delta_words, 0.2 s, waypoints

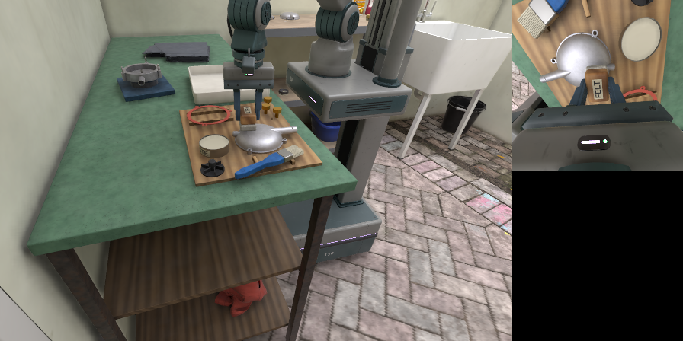R -13 305 634, -1 100 0, -99 -1 -11, 37. Base. Camera 1195, 2 60 80, 100 -3 0

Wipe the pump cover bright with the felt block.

R right 27 down 1 away 13 tipaway 0 close 36
